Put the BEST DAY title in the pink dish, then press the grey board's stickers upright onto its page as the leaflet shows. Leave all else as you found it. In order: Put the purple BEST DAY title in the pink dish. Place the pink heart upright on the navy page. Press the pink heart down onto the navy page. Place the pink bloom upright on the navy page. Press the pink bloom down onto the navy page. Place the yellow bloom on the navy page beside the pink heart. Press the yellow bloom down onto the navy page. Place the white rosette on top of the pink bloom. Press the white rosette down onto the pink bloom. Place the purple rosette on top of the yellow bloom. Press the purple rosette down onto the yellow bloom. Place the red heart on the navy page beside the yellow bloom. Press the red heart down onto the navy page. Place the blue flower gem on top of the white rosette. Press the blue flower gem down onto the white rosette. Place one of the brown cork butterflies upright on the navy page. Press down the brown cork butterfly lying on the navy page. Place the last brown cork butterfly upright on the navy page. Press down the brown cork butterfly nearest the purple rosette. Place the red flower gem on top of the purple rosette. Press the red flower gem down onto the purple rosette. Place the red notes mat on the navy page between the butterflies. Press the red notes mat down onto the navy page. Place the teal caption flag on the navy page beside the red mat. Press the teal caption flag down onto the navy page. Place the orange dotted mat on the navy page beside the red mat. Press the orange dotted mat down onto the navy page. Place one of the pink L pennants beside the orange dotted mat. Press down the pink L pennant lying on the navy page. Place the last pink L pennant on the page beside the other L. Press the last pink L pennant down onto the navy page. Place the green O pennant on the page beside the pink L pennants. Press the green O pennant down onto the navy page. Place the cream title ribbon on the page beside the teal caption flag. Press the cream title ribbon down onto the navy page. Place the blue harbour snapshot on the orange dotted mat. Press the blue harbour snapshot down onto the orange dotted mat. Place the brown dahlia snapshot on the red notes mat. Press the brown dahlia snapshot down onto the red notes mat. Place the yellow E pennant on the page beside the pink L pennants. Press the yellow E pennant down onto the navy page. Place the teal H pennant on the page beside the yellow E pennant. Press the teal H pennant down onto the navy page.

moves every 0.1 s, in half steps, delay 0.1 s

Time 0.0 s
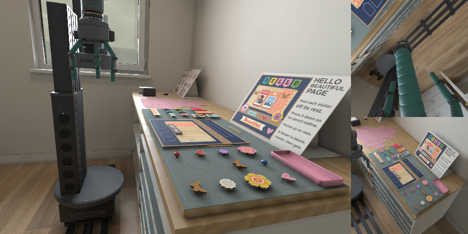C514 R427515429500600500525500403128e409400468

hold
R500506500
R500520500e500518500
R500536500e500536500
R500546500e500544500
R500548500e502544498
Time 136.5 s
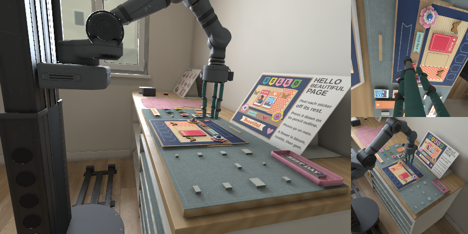C514 R542544450500600497457497410051e499434434

R511500624498518498540
R510502626498520496540
R512502626498520496540e505534586
R511500624500518496540e507538586
R511502618500518498540e509540586
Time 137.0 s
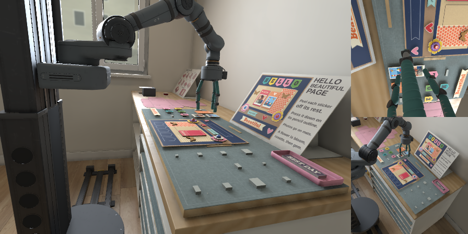C514 R545544484501600494441496420095e502442459

R508508598498518498533e505540574
R507518572498518496500
R505524538500514496500
R502524514500510498500
R502514502
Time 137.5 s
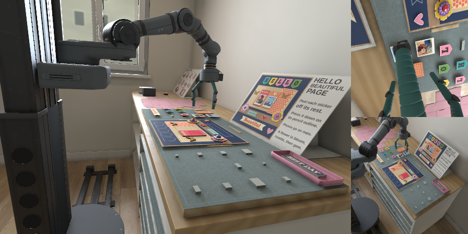C514 R547549500501600492429495430128e504451473

hold
R500500500
hold
R500502500500500500493
R498512500
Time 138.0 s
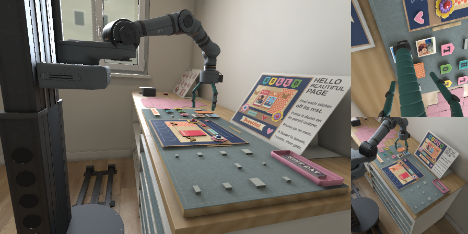C514 R547549500502600492429496430128e504452473

R498522500502500500500
R498522500
R500516500
R500510502
R500506500
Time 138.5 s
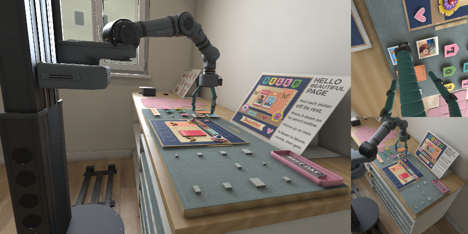C514 R547554500502600493429496430121e504454473

R500502500
hold
R500500500500500500482
hold
hold
hold
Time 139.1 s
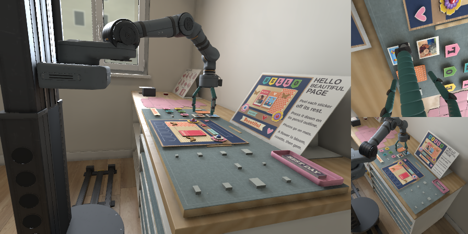C514 R547554500502600493429496430113e504454473

hold
hold
hold
R500500500500500500495
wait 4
R500490500
R500476498500498500500
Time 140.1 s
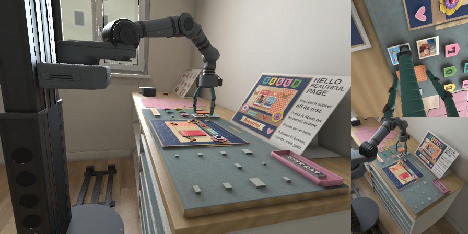C514 R547554501502600493429496430107e504454473

R497462494500478500500
R494458487500456500500
R483466464500430500500
R470476441500408500500
R460486422500400500500
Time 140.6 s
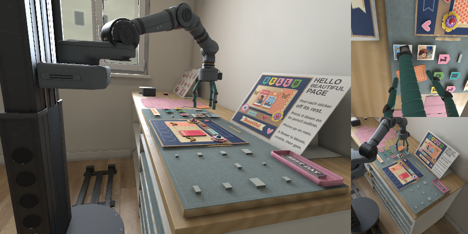C514 R545546497505600494455497411107e501445468

R453496411500398502500
R450500407499398504500
R450500407499400504500
R450500407498400502500
R452500405500398502500e472476419
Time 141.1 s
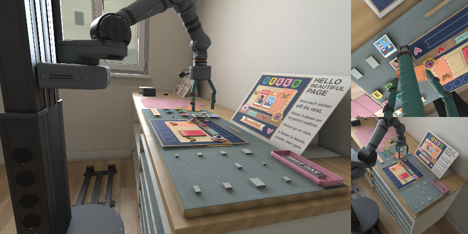C514 R531544471509600501558496418107e489429443

R452500405500398504500
R452500407499398504500
R453502413498398502500
R458504423498398502500
R468514441500398502500
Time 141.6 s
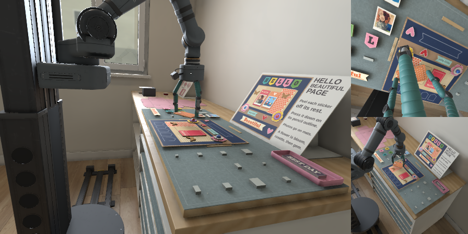C514 R519544448504600507600496493107e483424427

R481524464498400502500
R492528483498418502500
R497522494498442500500
R500512498500470500500
hold
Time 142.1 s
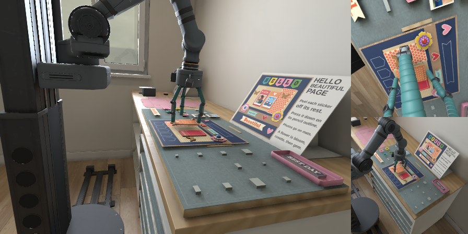C514 R514550439497600507572497569107e485428422

R500500500
hold
R500502500
R500512500500498498500
R502520500
